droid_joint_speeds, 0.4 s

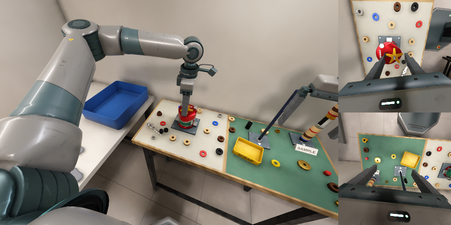R joints 101 44 -82 103 -79 103 -120, 585 -247 992, 0 0 -100, 0 100 0, 128. L joints 109 37 -104 106 104 -84 -10, 583 173 922, 0 0 -100, -97 -23 0, 72. Torso joints 587. Base. Camera 131 36 1319, 66 33 -68, 44 -90 0

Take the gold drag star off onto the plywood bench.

[0.00, 0.00, 0.00, 0.00, 0.00, 0.00, 0.00, 0.00, -0.12, -0.01, 0.16, -0.06, -0.05, -0.12, -2.11, 0.44, 0.001, 0.000, 0.000, 0.000]
